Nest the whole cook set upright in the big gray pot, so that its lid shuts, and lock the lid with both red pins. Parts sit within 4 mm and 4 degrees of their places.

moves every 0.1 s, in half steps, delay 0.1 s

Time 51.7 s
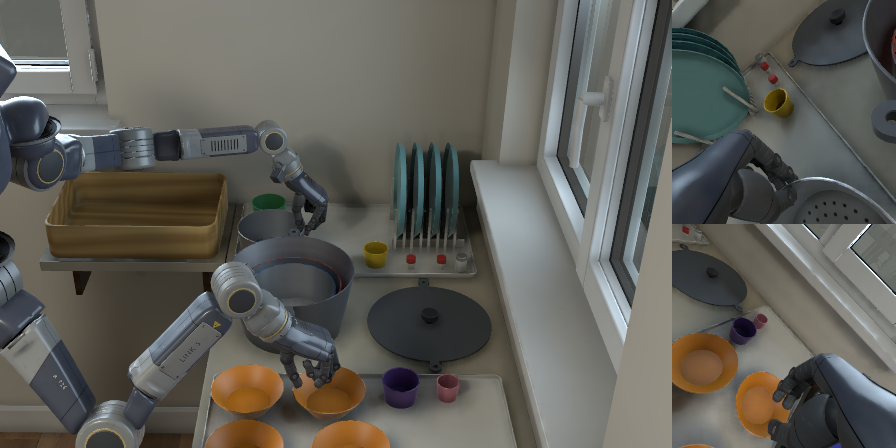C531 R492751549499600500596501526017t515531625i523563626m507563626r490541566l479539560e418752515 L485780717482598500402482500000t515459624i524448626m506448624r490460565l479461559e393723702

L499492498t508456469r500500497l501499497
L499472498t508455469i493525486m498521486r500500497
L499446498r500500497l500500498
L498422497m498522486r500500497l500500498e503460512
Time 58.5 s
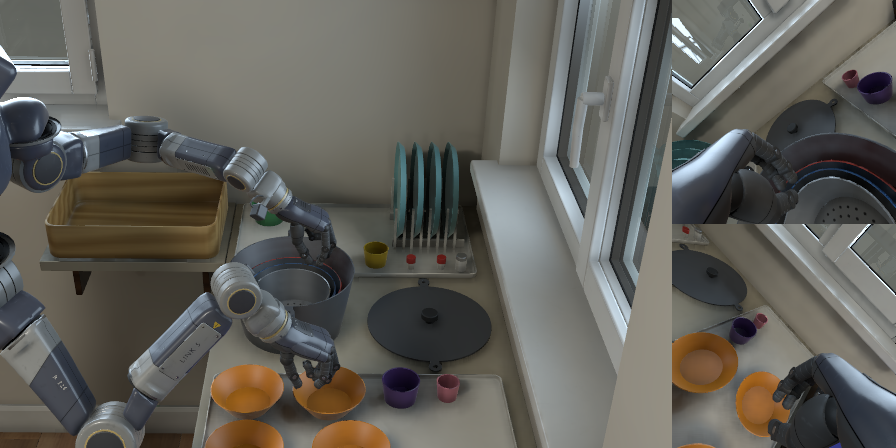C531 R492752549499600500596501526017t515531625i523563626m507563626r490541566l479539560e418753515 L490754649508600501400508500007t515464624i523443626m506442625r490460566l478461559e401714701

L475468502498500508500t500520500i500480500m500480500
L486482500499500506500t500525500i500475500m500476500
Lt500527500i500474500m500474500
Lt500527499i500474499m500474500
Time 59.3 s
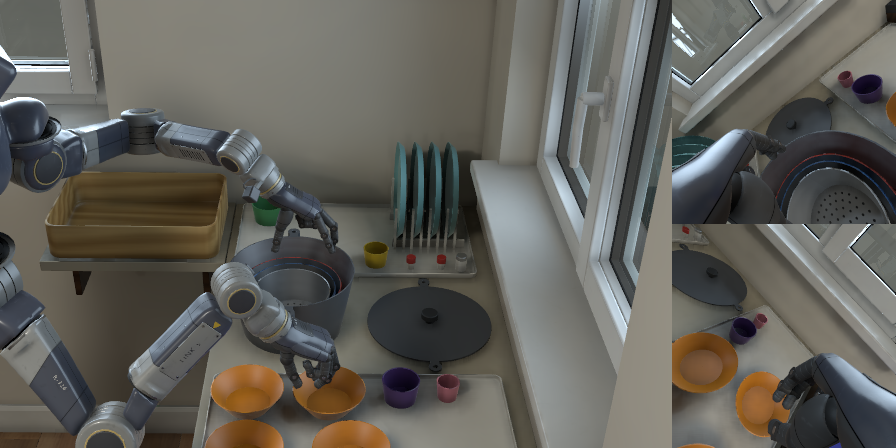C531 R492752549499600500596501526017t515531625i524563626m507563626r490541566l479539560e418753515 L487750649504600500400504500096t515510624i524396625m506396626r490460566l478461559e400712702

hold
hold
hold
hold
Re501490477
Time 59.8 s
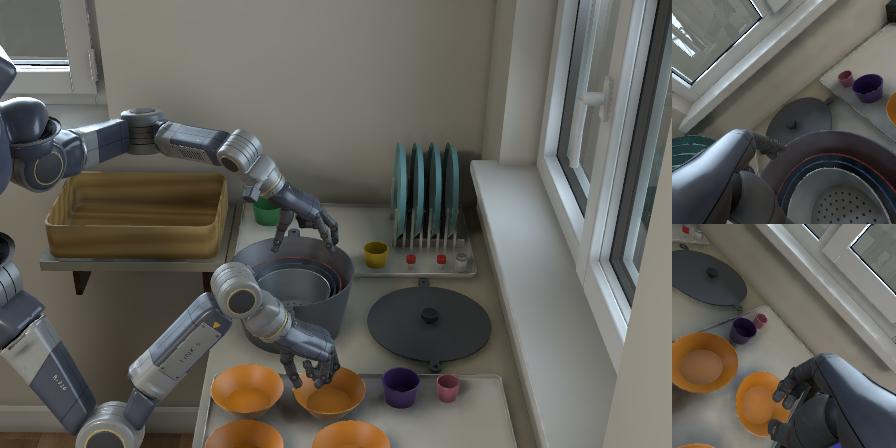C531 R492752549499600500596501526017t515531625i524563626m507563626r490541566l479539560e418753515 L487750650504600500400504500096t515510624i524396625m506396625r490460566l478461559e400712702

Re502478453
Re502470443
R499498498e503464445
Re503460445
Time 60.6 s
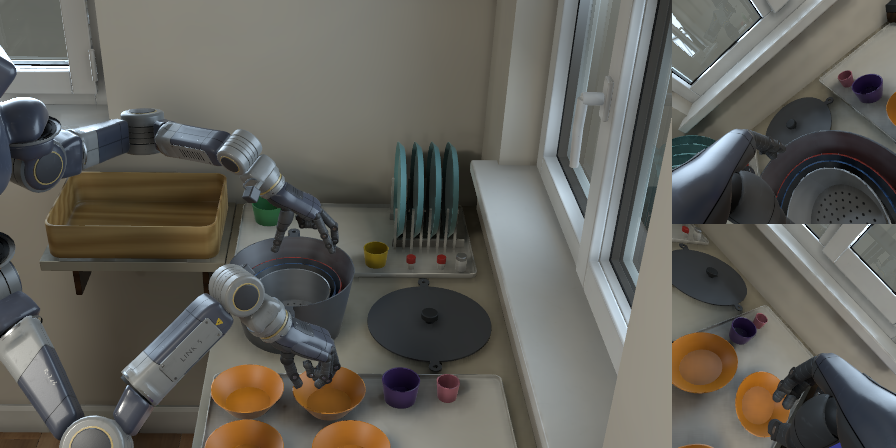C531 R492752549499600500596501526017t515531625i524563626m507563626r490541566l479539560e419736492 L487750649504600500400504500096t515510624i524396625m506396625r490460566l478461559e400712702

Re501460470
hold
hold
hold
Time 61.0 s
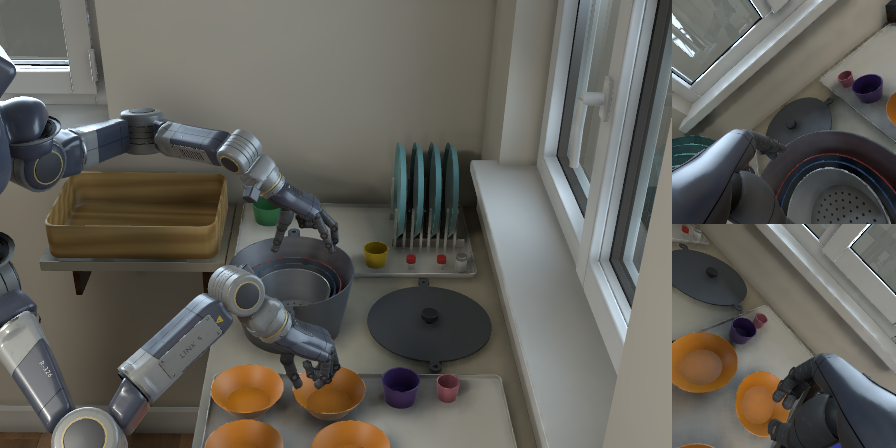C531 R492752549499600500596501526017t515531625i523563626m507563626r490541566l479539560e419731488 L487750649504600500400504500096t515510624i524396625m506396625r490460566l478461559e400712702

R485508506502492496500 L487500523e482496512
R469520511506484491500 L476500550500502500500
R454528517509478489500 L467498573
R446532520510474486500 L463498588498504501500
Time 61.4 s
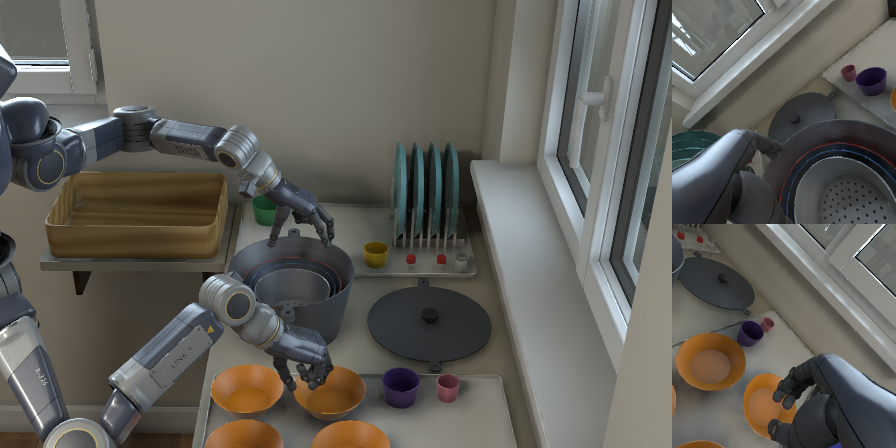C531 R487756552504600504593495536017t515531625i524563626m507563626r490541566l479539560e412737487 L483750659504600500400504501096t515510624i524396625m506396625r490460566l478461559e392712706

R444534521510470486500 L460500595499504503500e431502527
R444538521510470486500e426550494 L460500597e431500523
R444538521513470487500e422546500 L461500596501502502500e432504517
R444538521513470487500e420544506 L460502595501504502500e439508513
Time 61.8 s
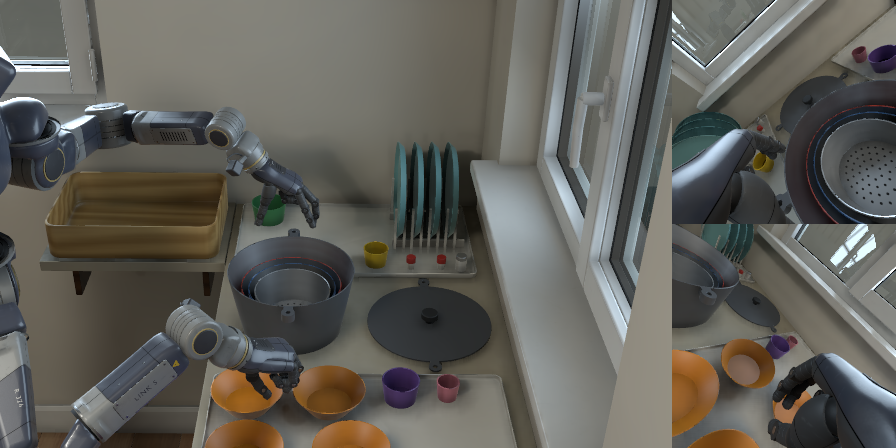C531 R477763556512598512583483553017t515531625i524563626m507563626r490541566l479539560e400746486 L476751678502600500400502503096t515510624i524396625m506396625r490460566l478461559e379713710

R444538521513470487500e420540511 L459500596501504502500e442506508
R444538521512470485500e421534512 L459500596e450506505
R444536521510470486500 L461500596499502503500e456504503
R446538520511470488500 L460500595499504503500e467504501
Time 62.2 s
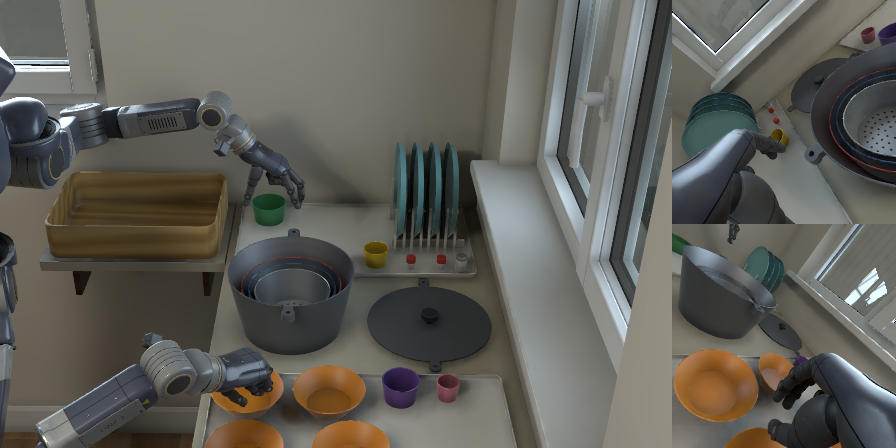C531 R465771562519595525567469568017t515531625i524563626m507563626r490541566l479539560e381755488 L467751699501600500400501505096t515510624i524396625m506396625r490460566l478461559e366715713

R449536518511472488500 L463500588501504502500e471502500
R454532514509476489500 L468500577
R465524512506480491500 L474500561501502502500
R474516508504486492500 L479500543
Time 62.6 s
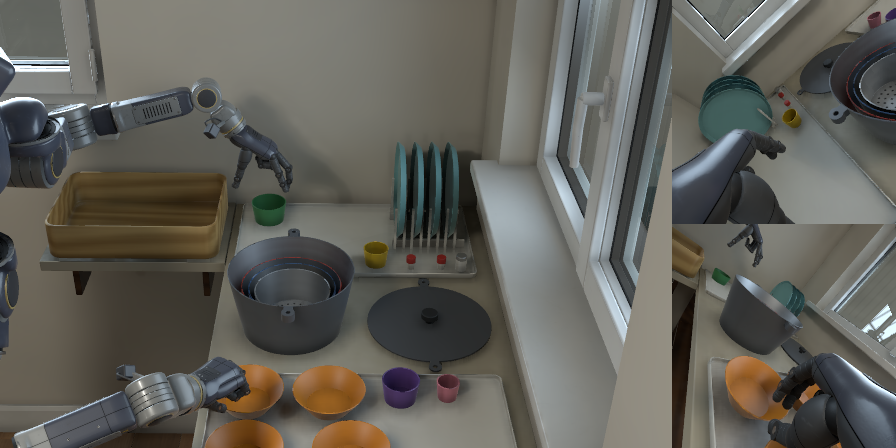C531 R454778567522591536548458577017t515531625i524563626m507563626r490541566l479539560e367758490 L459751719500600500400500507096t515510624i524396625m506396625r490460566l478461559e358716713

R485510503502492496500 L489498522
L496498505
hold
hold
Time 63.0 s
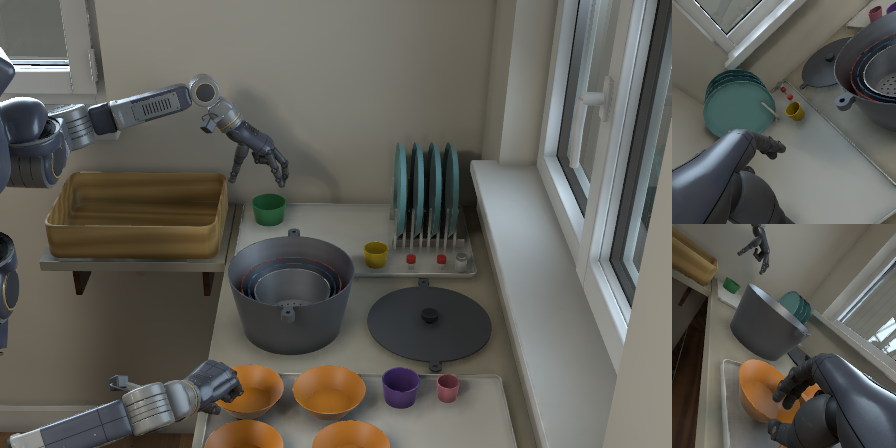C531 R453780567522590538544456578017t515531625i524563626m507563626r490541566l479539560e365758490 L458751722500600500400500508096t515510624i524396625m506396625r490460566l478461559e358716712

hold
R501512504
R503526512
R505528514
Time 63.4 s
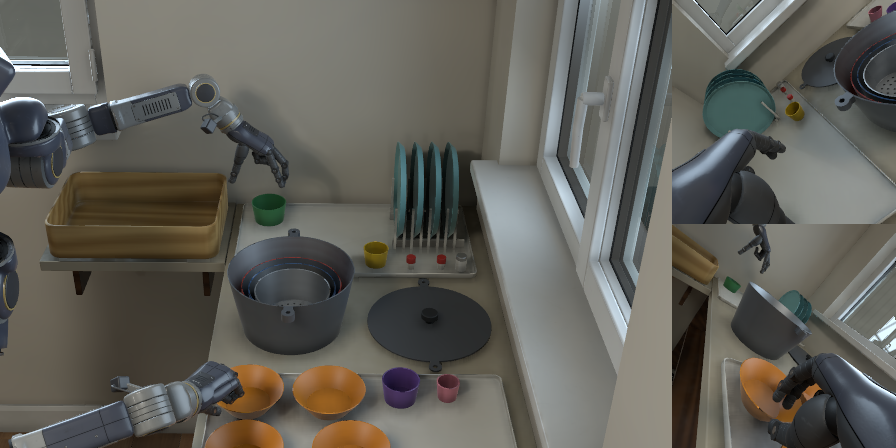C531 R453782568522590538545456578017t515531625i524563626m507563626r490541566l479539560e365758490 L458751722499600500400499508096t515510624i524396625m506396625r490460566l478461559e358716712

R504524509t500505500i500494500m500495500
R504524509t500506500i500493500m500494500
R503522508t500506500i500493500m500494500
R501512504t500505499i500493499m500494499
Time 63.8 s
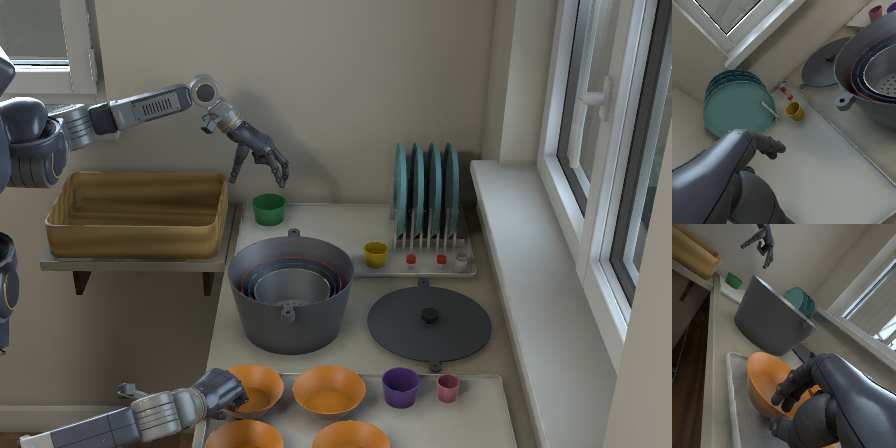C531 R455788571522590538545456578006t515536625i524557626m507557626r490541566l479539560e367761493 L458751722499600500400499508096t515510624i524396625m506396625r490460566l478461559e358716712

Rt500505500m500494500
R499500498t500504500i500499500m500495500
Rt501508497i499495498m499496498r500500499
R499500498501500502500t504527487i496485494m498488492r500500497l500500498
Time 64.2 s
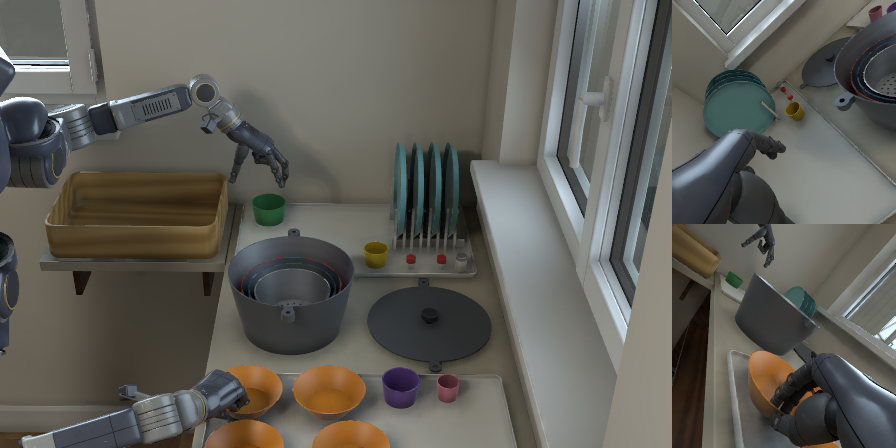C531 R455788571522590538545456578000t515539625i524554626m507553626r490541566l479539560e367761494 L458751722499600500400499508096t515510624i524396625m506396625r490460566l478461559e358716712

Rt507542473i494477488m498479486l501500497
Rt508545468i494475486m499477484r500500497
Rt508545468i494475485r499500497l501501497
R498496497i493475486
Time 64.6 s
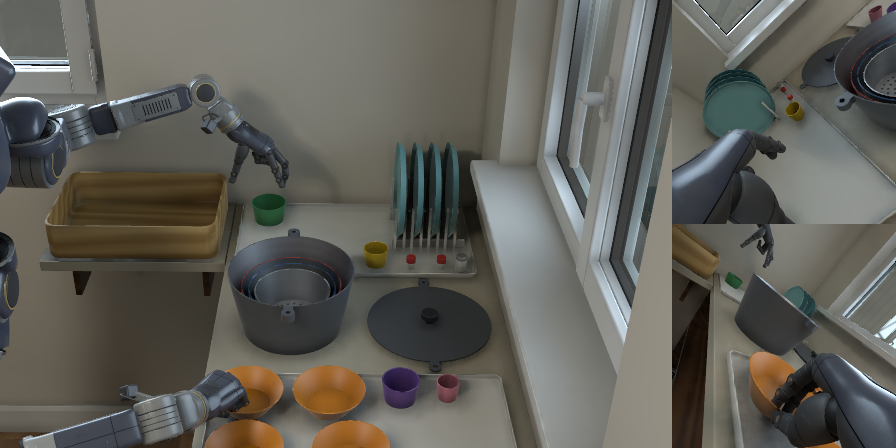C531 R455788571521590538545456578000t515541623i523552625m506552625r491541563l479539557e367761494 L458752722499600500400499508096t515510624i524396625m506396625r490460566l478461559e358716712

R498478497r500500497l500500498
R499454498i493475486l500500498
R501430504r500501497l500500498
R501414509
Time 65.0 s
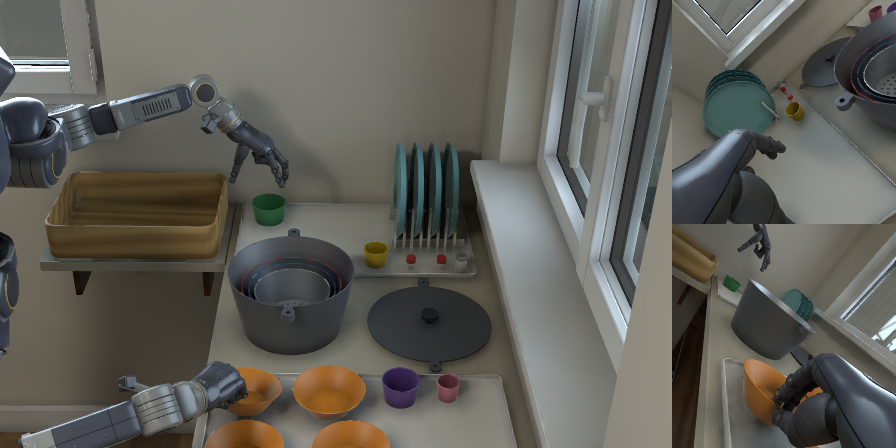C531 R455782571521590538545456578000t515542623i524552625m506553625r490541560l479540554e368760493 L458752722499600500400499508096t515510624i524396625m506396625r490460566l478461559e358716712

R503406519t507543470i493474485m498475483r500501498l500501498
R506402530498500501500
R508402533r500501498
R511402534
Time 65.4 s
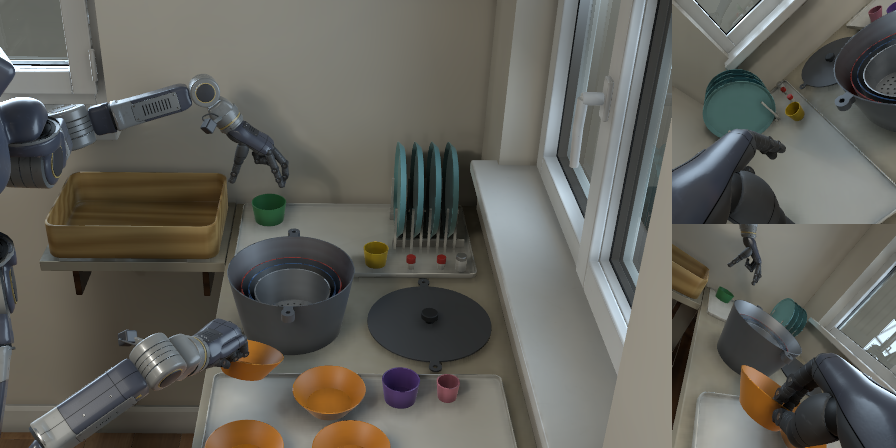C531 R456759577521591537545458579000t515543623i523553626m506553625r490542557l478541552e385756489 L458751722499600500400499508096t515510624i524396625m506396625r490460566l478461559e358716712

R509404535500500500500t507542471r499501499l500501499e601450489
R508406540498500501500e608438495
R512414553e610436512
R517428568500502500500e608440531
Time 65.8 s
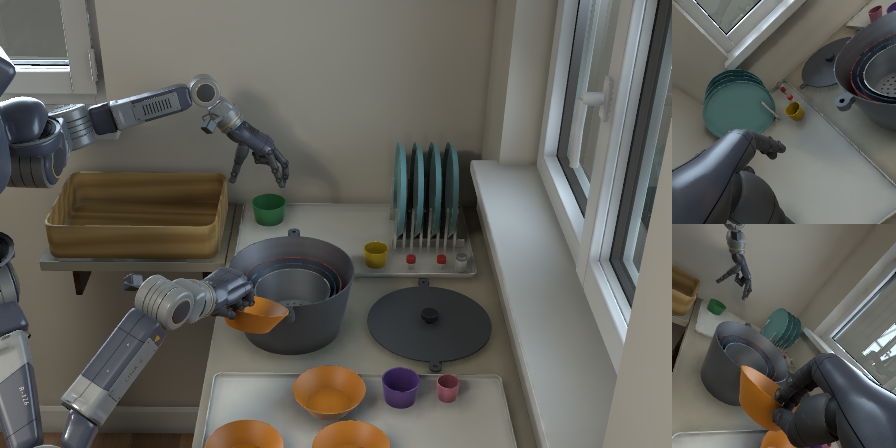C531 R459741585520591536545459579000t515543623i523553626m506553625r490543556l478542551e402747488 L458751722499600500400499508096t515510624i524396625m506396625r490460566l478461559e358716712

R522448582e599444549
R524468592498500501500e587456564
R525486597e572466574
R525498597
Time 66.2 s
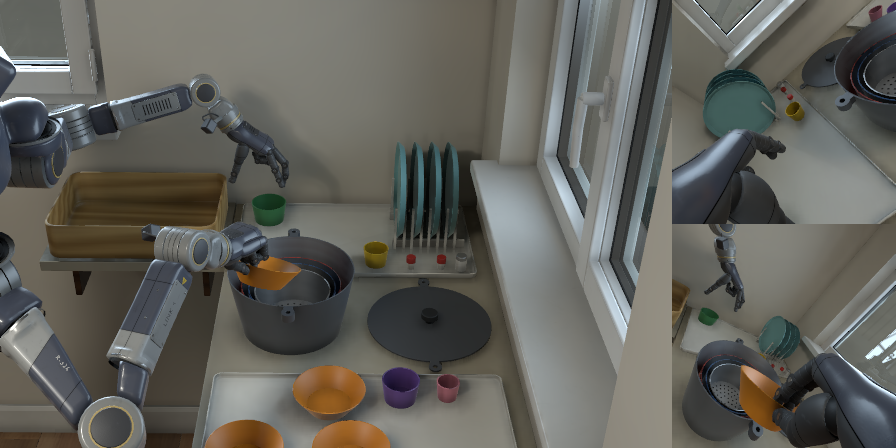C531 R464731604519592534546461580000t515543623i523553626m506553625r490543556l478542551e424734498 L458751722499600500400499508096t515510624i524396625m506396625r490460566l478461559e358716712

R525512594499500498500
R524524592
R522534582500500500500
R518538570500500500500e515498558
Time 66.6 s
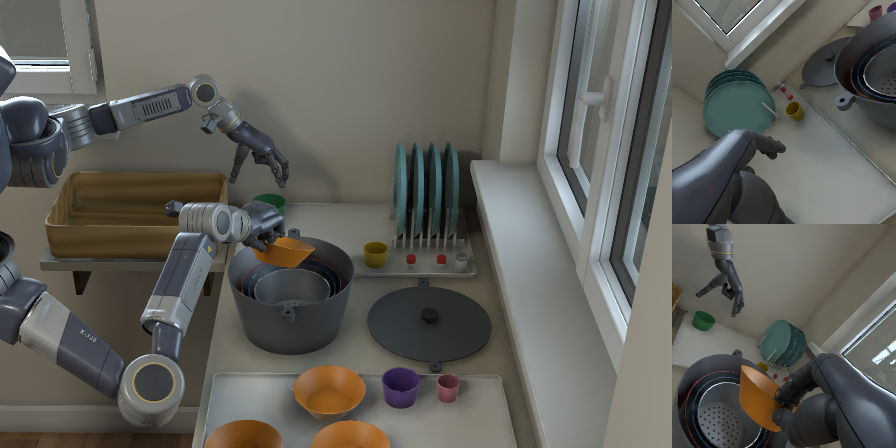C531 R470735628519592533546462580000t515543623i523553626m506553625r490543556l478542551e436730519 L458752722499600500400499508096t515510624i524396625m506396625r490460566l478461559e358716712

R514536553
R510528537500502500500
R504518517
Rt506541472m497475482
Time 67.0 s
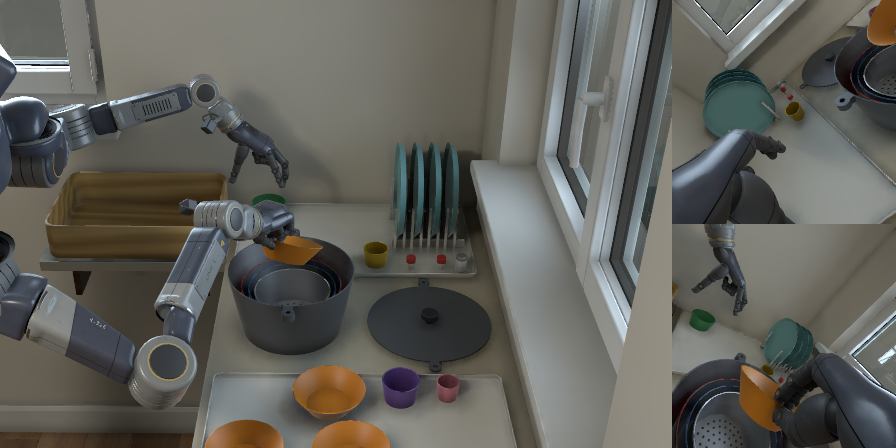C531 R473740637518593532547463580000t515543623i523553626m506553625r490543556l478542551e437730526 L458752722499600500400499508096t515510624i524396625m506396625r490460566l478461559e358716712

hold
hold
hold
R498524497498498501500
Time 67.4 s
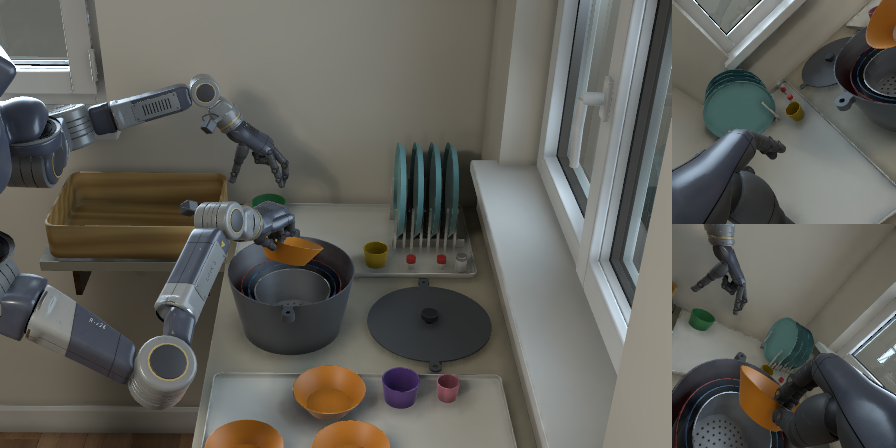C531 R473741637518593533547463580000t515543623i523552626m507553625r490543556l478542551e437730526 L458751722499600500400499508096t515510624i524396625m506396625r490460566l478461559e358716712

R499550498497498502500
R501574497496500505500
R499586498495500503500e485528503
R499584498495500503500
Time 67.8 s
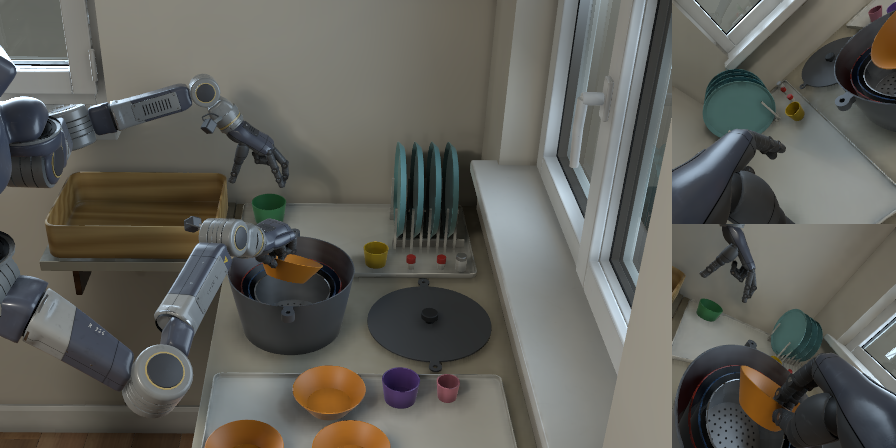C531 R473753637516594530547466582000t515543623i523552626m507553625r490543556l478542551e435734526 L458752722499600500400499508096t515510624i524396625m506396625r490460566l478461559e358716712

R499574498495500503500
R500558500494500502500
R498544501494500502500
R499534498495500503500
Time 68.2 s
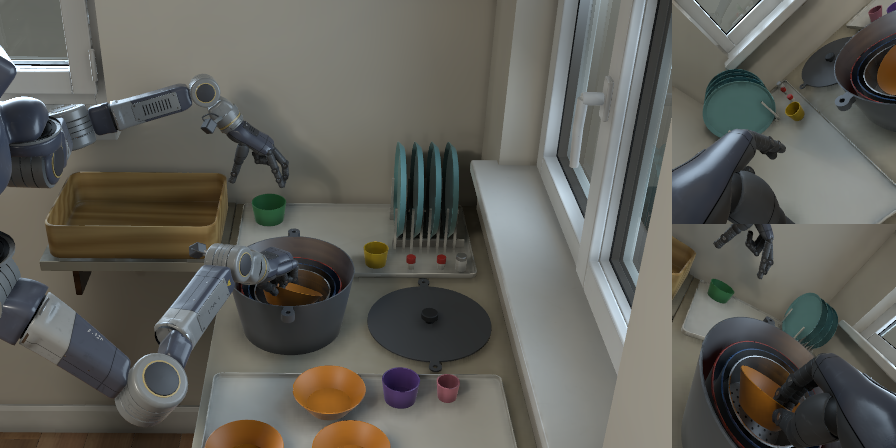C531 R473770637513596525548472583000t515543623i523552626m507553625r490543556l478542551e432740528 L458752722499600500400499508096t515510624i524396625m506396625r490460566l478461559e358716712

R499528498497500502500
R499514498498500501500
hold
Rt506541473i493473484m497474481
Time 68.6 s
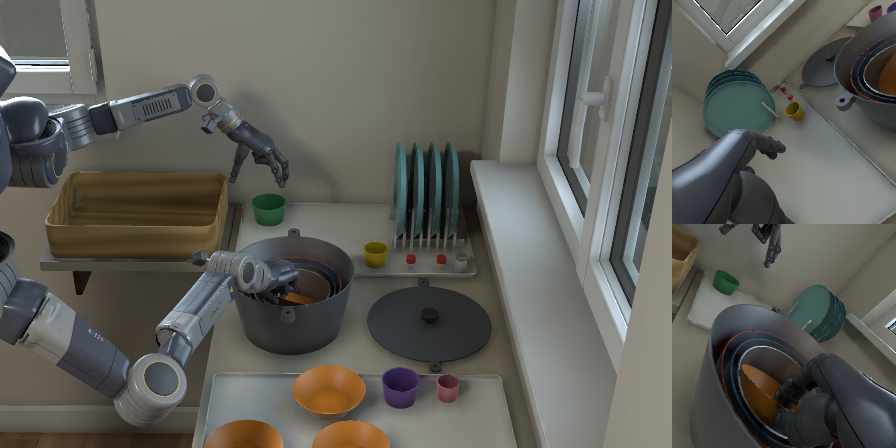C531 R473774637512596524548474584000t515542623i524552626m506553625r490543556l478542551e431741528 L458752722499600500400499508096t515510624i524396625m506396625r490460566l478461559e358716712

hold
R499500498t503532482i495479489m498480487
Rt501512495i498493497m500493496
Rt500499500i500501500m501501500
Rt500498500i500502500m501502500
Rt500498500i500503500m500503500
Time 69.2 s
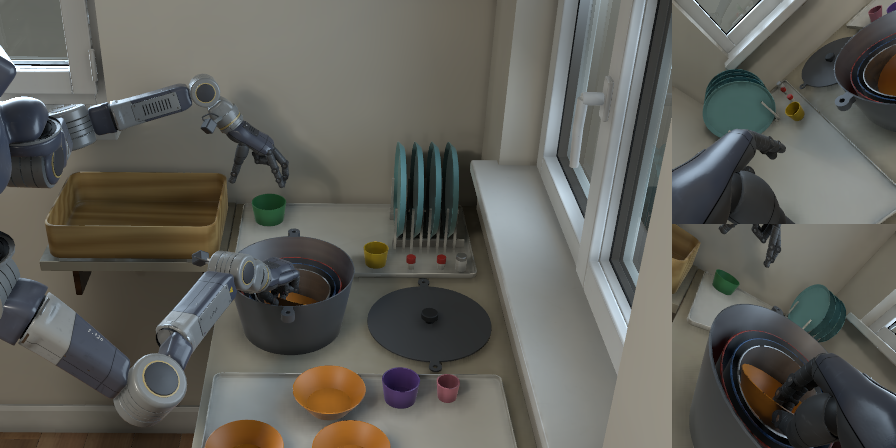C531 R474774637512596523548474584000t515541623i523554626m507554626r490543556l478542551e431741528 L458752722499600500400499508096t515510624i524396625m506396625r490460566l478461559e358716712

Rt500497500i500504500m500504500
Rt500495501i500505500m499505500r500500503l501498502
Rm499503500r500499504l500499503
Rt500497501r500498507l501498506
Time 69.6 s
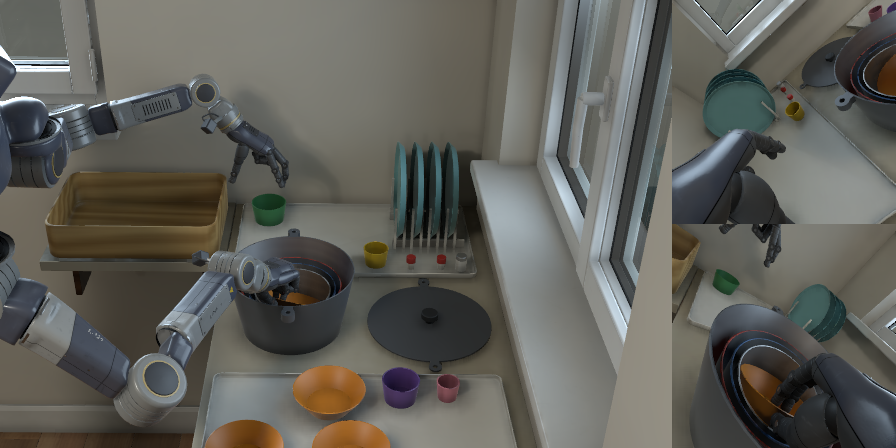C531 R473774637512596523548474584008t515536624i523559626m507559626r490542558l478541552e431741529 L458752722499600500400499508096t515510624i524396625m506396625r490460566l478461559e358716712

Rt500496501r500499504l500500504
Rr500501503l500500502
Rt500496501r500500502l500500502
R498496497r500500502
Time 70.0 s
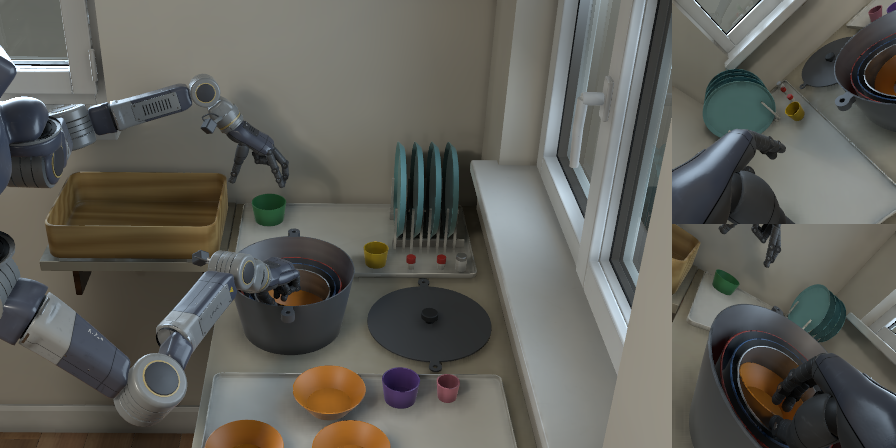C531 R474774637512596523548474584010t515534624i523560626m506560626r490542563l478540557e431741529 L458752722499600500400499508096t515510624i524396625m506396625r490460566l478461559e358716712

R497482495
R497464495t500498500r500499501l501500501e513480498
R496450498t500501500r500499501
R498444501
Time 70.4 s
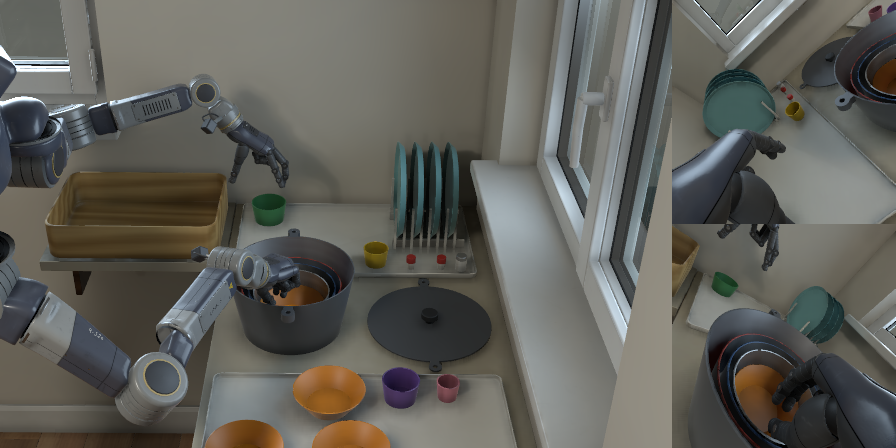C531 R473769637512596523548474584013t515531625i523560626m506560626r490541565l478540559e433738528 L458752722499600500400499508096t515510624i524396625m506396625r490460566l478461559e358716712

R499432503t500502500r500500501l500499501
R501428504t500498500i500503500m500503500
R501436504
R499452503
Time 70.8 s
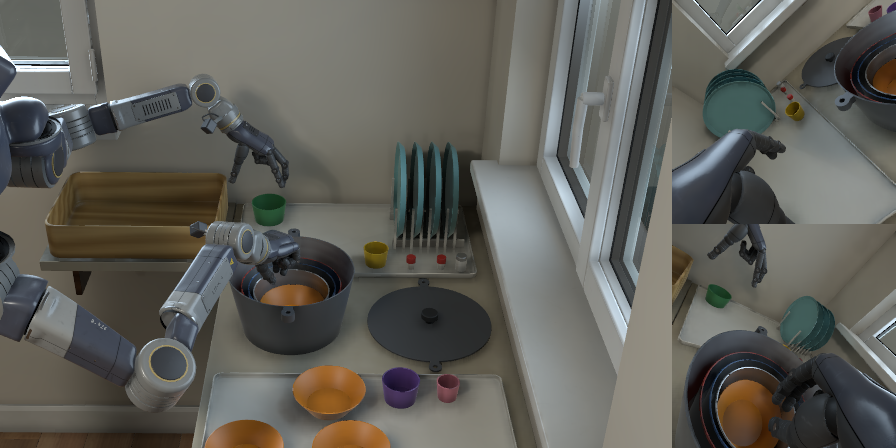C531 R474755638512596523548474584014t515532625i523561626m506561626r490540566l478539560e437731530 L458752722499600500400499508096t515510624i524396625m506396625r490460566l478461559e358716712

R499474498e511480505
hold
R498498497
hold
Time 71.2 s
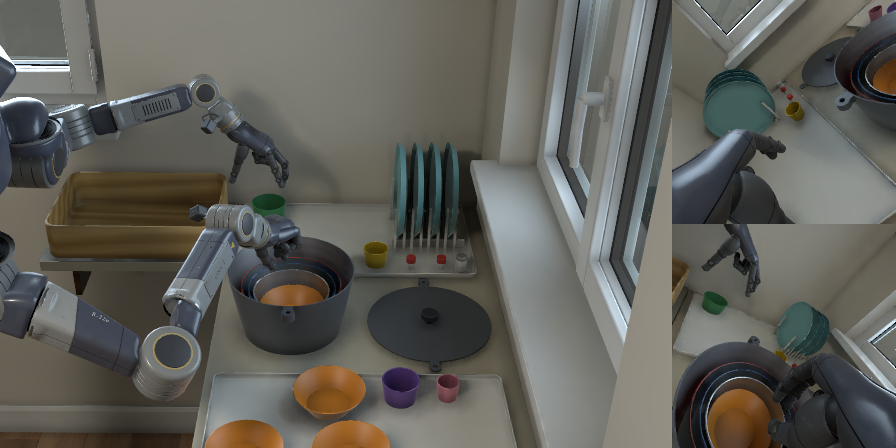C531 R474750638512596523548474584017t515531625i523563626m506563626r490540566l478539560e438729530 L458751722499600500400499508096t515510624i524396625m506396625r490460566l478461559e358716712

hold
hold
R495506472
R491514443502498499500
R487520417503496498500
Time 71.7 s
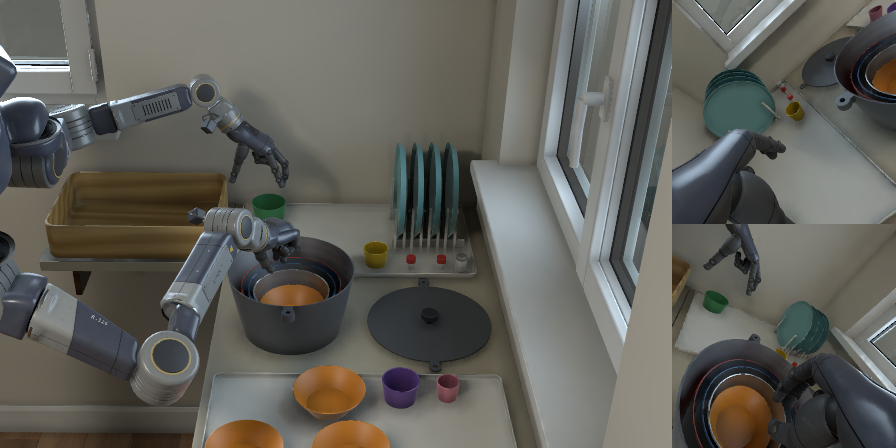C531 R473751634512596523548474584017t515531625i523563626m506563626r490540566l478539560e438730528 L458752722499600500400499508096t515510624i524396625m506396625r490460566l478461559e358716712

R485524404505496497500e456538414
R484526398504496499500e447536411
R483526396504494499500e437536415
R483526396503494498500e429534420
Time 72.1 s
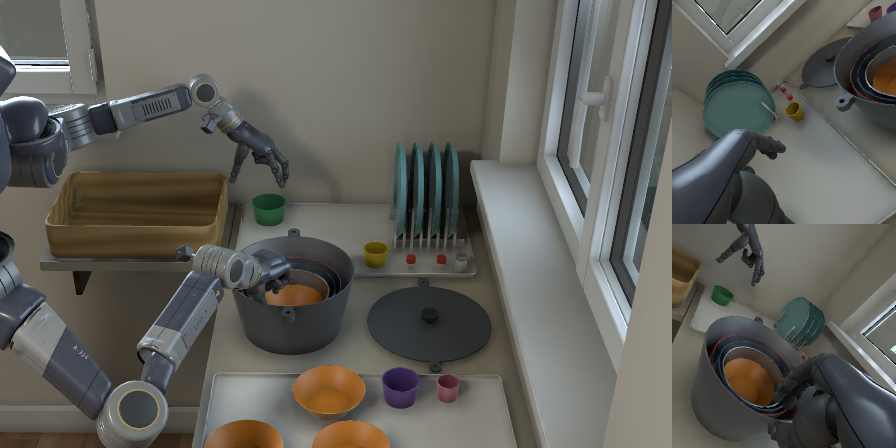C531 R470757611513595528544469584017t515531625i523563626m506563626r490540566l478539560e424740505 L458751722499600500400499508096t515510624i524396625m506396625r490460566l478461559e358716712

R483528396503496498500e423530426
R483528396503496498500
R484528395503494498500
R484526395504494499500
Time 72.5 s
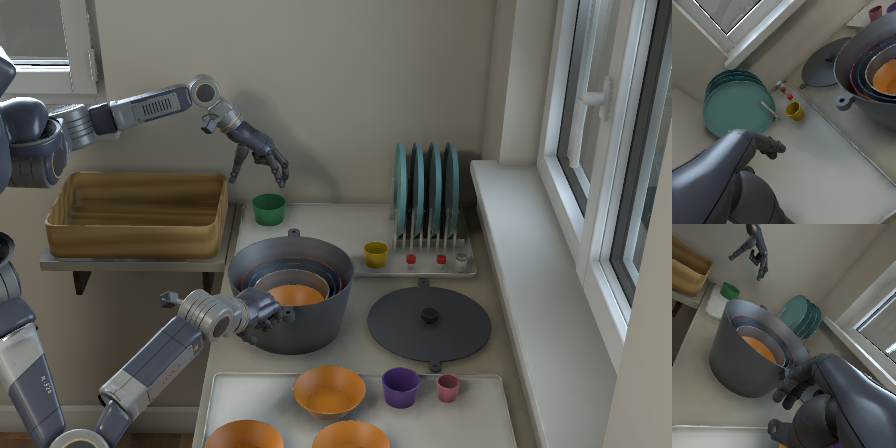C531 R467762592514594531541466584017t515531625i523563626m506563626r490540566l478539560e411746494 L458752722499600500400499508096t515510624i524396625m506396625r490460566l478461559e358716712

R484526395504494499500
R484528395503494498500e417512470
R486530394503496498500
R485530392503496501500
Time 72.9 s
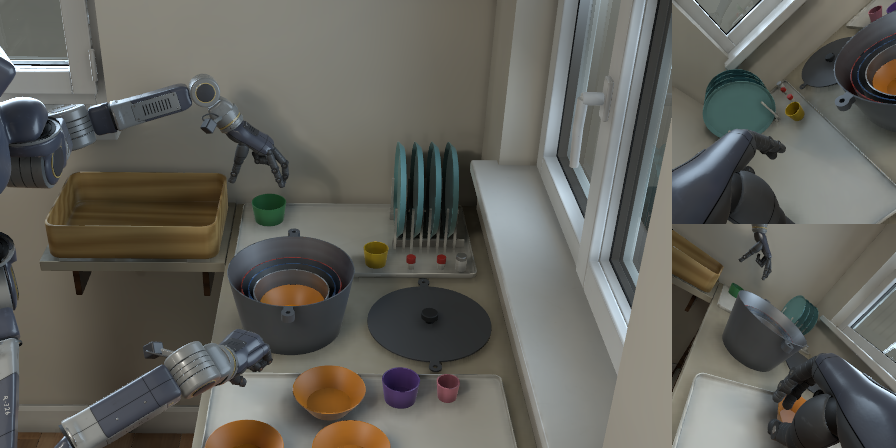C531 R464768569515592535537462585017t515531625i523563626m506563626r490540566l478539560e390751485 L458751722499600500400499508096t515510624i524396625m506396625r490460566l478461559e358716712

R484528395503494501500
R484528395503494498500e448502494
R484528395503494498500e457498493
R484526402504496499500e469496494
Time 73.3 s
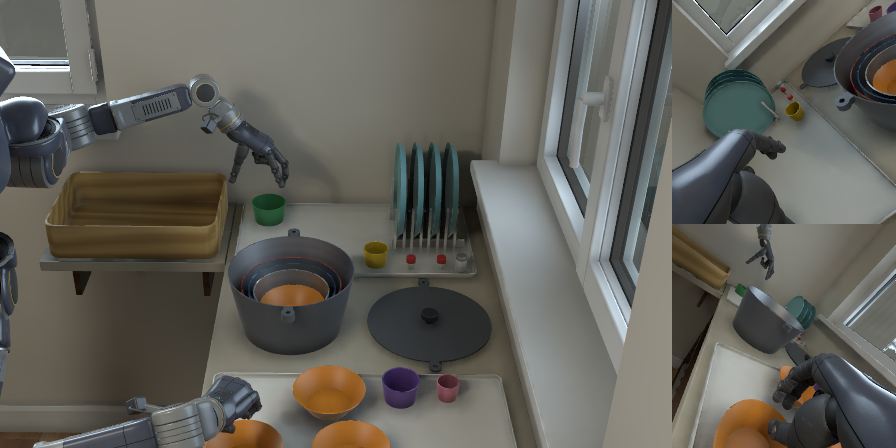C531 R460775544515591539533458585017t515531625i523563626m506563626r490540566l478539560e373753484 L458751722499600500400499508096t515510624i524396625m506396625r490460566l478461559e358716712

R487524412503496501500e481496493
R489518430502496499500e488494493
R492512450
R495506472
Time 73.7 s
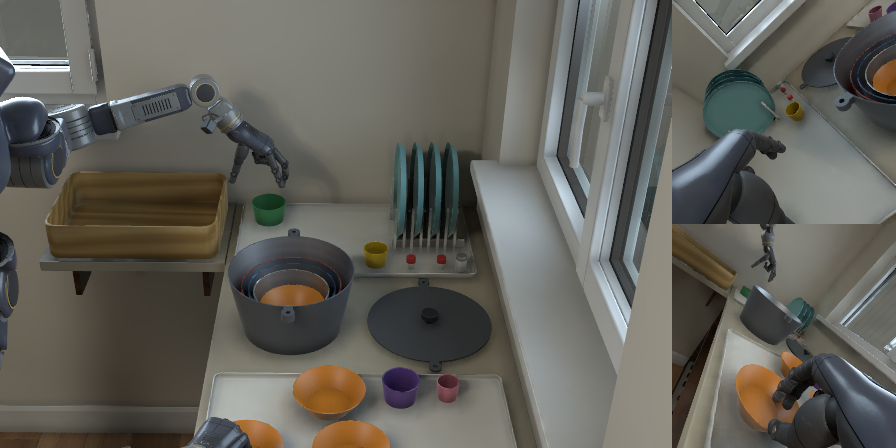C531 R458779528515590541531456584017t515531625i523563626m506563626r490540566l478539560e369752483 L458751722499600500400499508096t515510624i524396625m506396625r490460566l478461559e358716712

hold
hold
R498500501
hold
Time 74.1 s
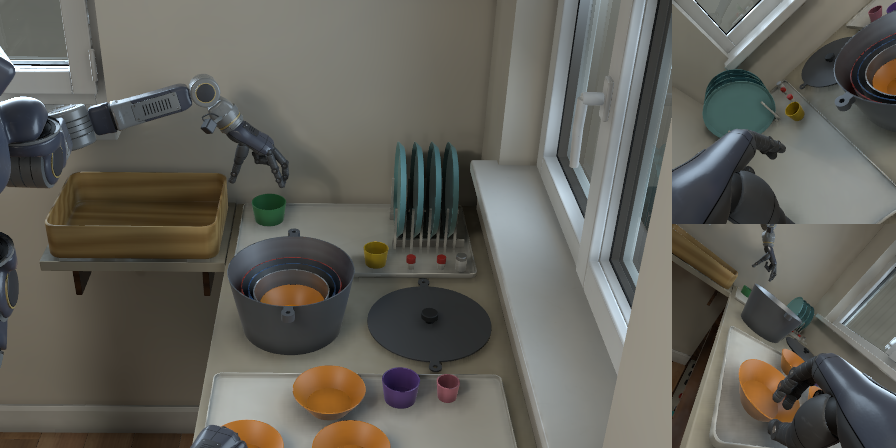C531 R458779527515590541531456585017t515531625i523563626m506563626r490540566l478539560e369752483 L458751722499600500400499508096t515510624i524396625m506396625r490460566l478461559e358716712

hold
R502514506
R505526511
R503528512
R502526511t500507500i500495500m500495500
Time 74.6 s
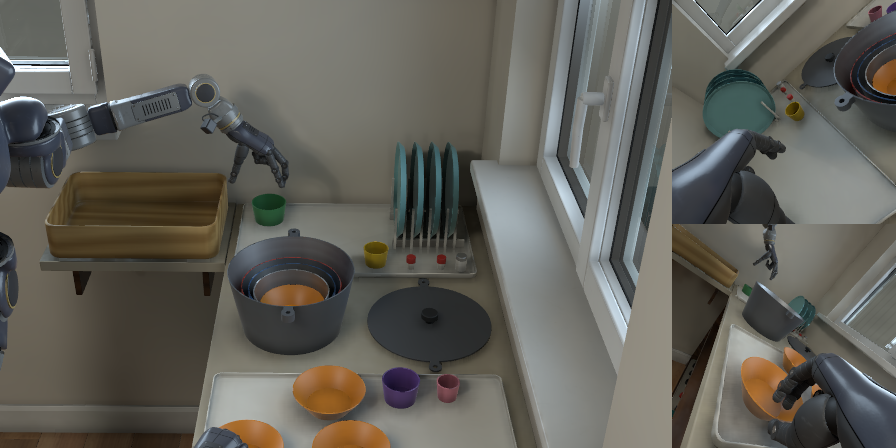C531 R458782529515590541531457585017t515531625i523563626m506563626r490540566l478539560e370753484 L458751722499600500400499508096t515510624i524396625m506396625r490460566l478461559e358716712

R502524511i500494500m500494500
R502522511t500507499i500494499m500494499
R499514506t500507499i500493499m500494499
R498504501m500499500
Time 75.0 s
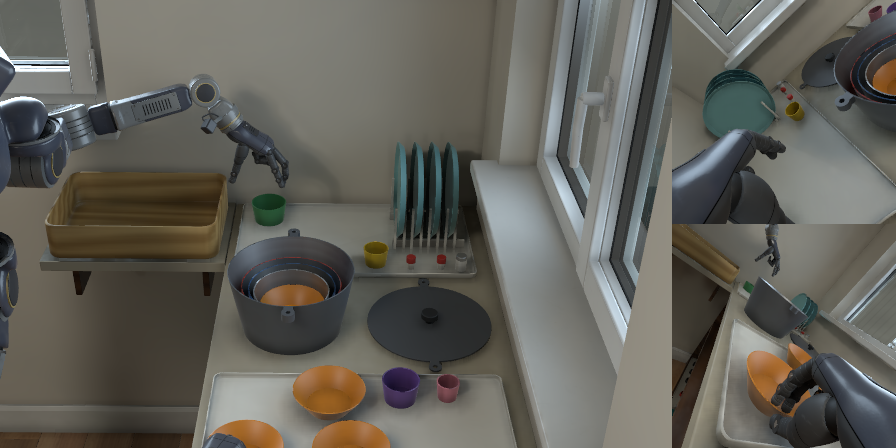C531 R459788531515590541531457585004t515538625i523557625m506557625r490540566l478539560e371755486 L458751722499600500400499508096t515510624i524396625m506396625r490460566l478461559e358716712

Rt500502500i500499500
Rt502518492i498492496m499492495r500500499l501501499
Rt505535480i496483491m498482489r500500497l501500497
Rt508545467i495476486m498476484l501500497
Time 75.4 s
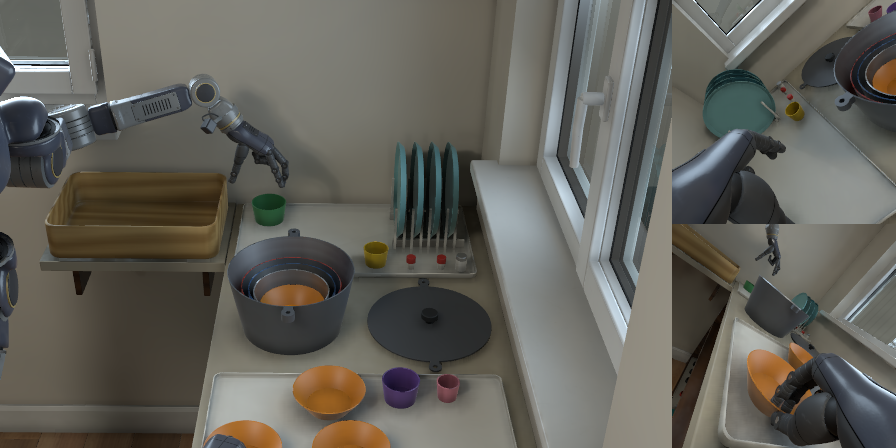C531 R459789531515590541531457585000t515541624i523554625m506555625r490540566l479539559e371755486 L458751722499600500400499508096t515510624i524396625m506396625r490460566l478461559e358716712

Rt508544469m497477486r500500497l501500497
Ri495477488r500500497l501501497
R499496498
R499478498r500500497l500500498e504490488
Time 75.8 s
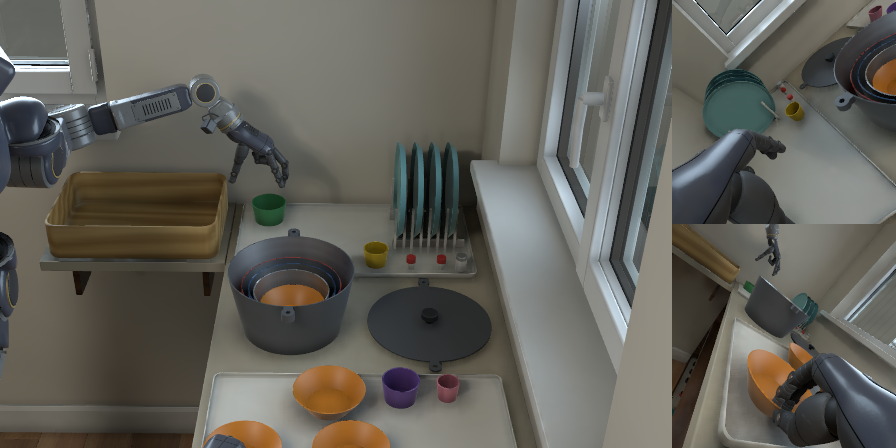C531 R459788531515590541531456584000t515543623i523554624m507554624r490540561l479540555e371755486 L458751722499600500400499508096t515510624i524396625m506396625r490460566l478461559e358716712

R498454501i495477487m497477485l500500498e504484481
R500432507500500500500r500501497l500500498e507480478
R501416516e513478477
R504412534m497476484r500501498l500501498e523476477
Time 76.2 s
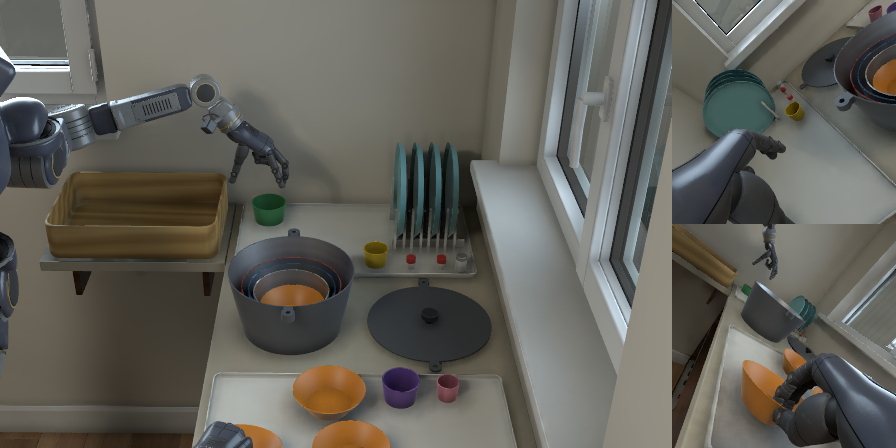C531 R460777533515590541531457585000t515544623i523554625m507555625r490541558l479540553e372751482 L458751722499600500400499508096t515510624i524396625m506396625r490460566l478461559e358716712

R505412550500500500500e531474479
R507412556e540470480
R508414558500500500500t508542470r499501499l500501499e547466480
R507420563500500500500e555464482
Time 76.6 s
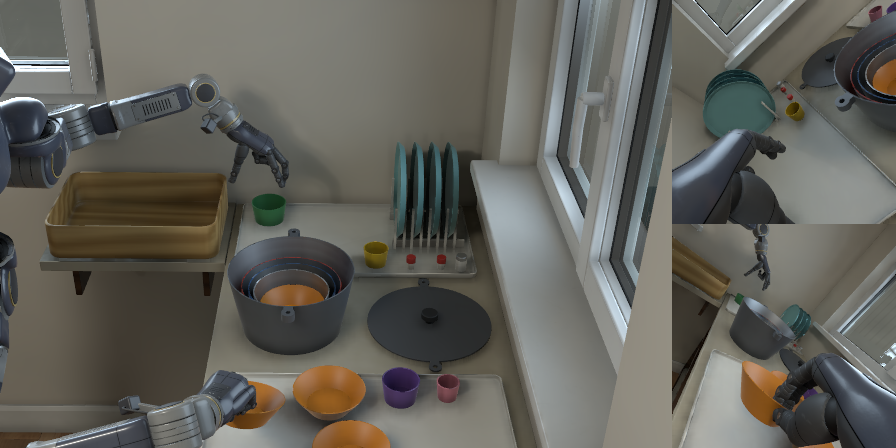C531 R461758543515590540531457585000t515544623i523554625m507555625r490541557l478541551e380744477 L458751722499600500400499508096t515510624i524396625m506396625r490460566l478461559e358716712

R507426570498500501500
R510434578
R511446584
R511460591500500500500e578462512
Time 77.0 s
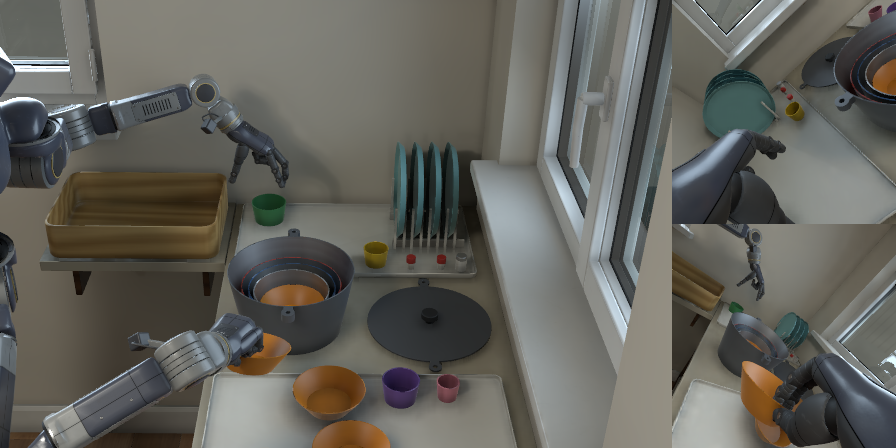C531 R464743560514591539531459586000t515544623i523554625m507555625r490542556l478542551e396736476 L458751722499600500400499508096t515510624i524396625m506396625r490460566l478461559e358716712

R512472596e581462520
R511484599499500498500e579470531
R514494599e577476542
R515498601500502500500t507541471i495476487m497475484r500501499e575476550
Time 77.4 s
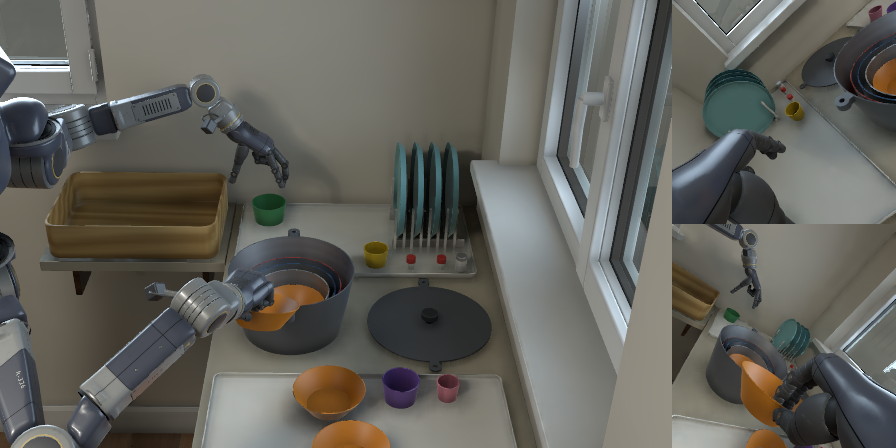C531 R466738578513592538531460586000t515544623i523554625m507555625r490542556l478542551e409730479 L458752722499600500400499508096t515510624i524396625m506396625r490460566l478461559e358716712

R514500599e574474559
R512504600500500500500
R514506599499500498500
R514510599
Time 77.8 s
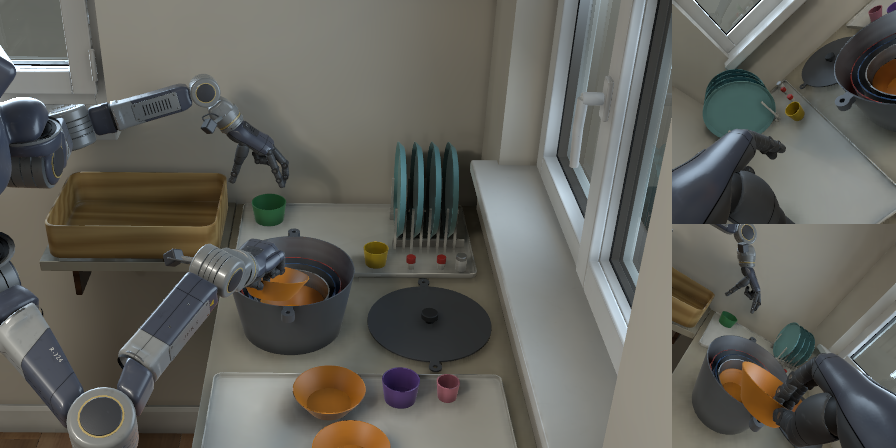C531 R470738601513592537531461587000t515544623i523554625m507555625r490543556l478542550e426724492 L458752722499600500400499508096t515510624i524396625m506396625r490460566l478461559e358716712

R515514596500502500500e549484580
R513518588498502501500
R511516577
R510514561i495475486m497475483
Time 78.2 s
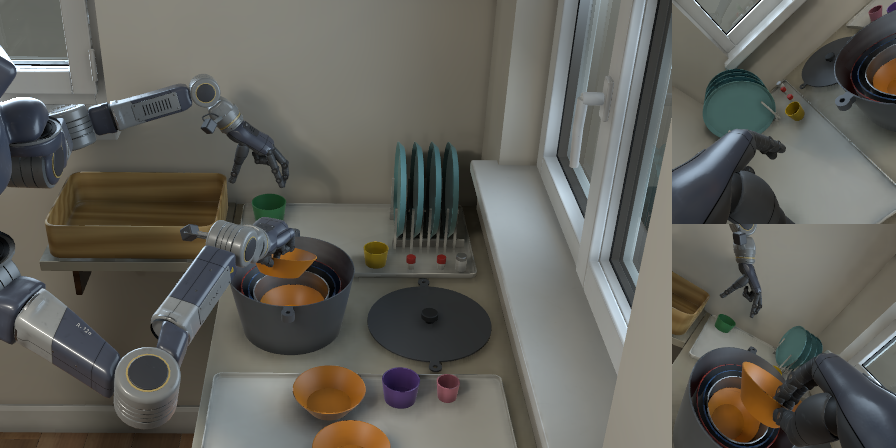C531 R473740623512593536532462587000t515544623i523554625m507555625r490543556l478542550e437721509 L458752722499600500400499508096t515510624i524396625m506396625r490460566l478461559e358716712

R508510543
R502506521
R499500503
hold
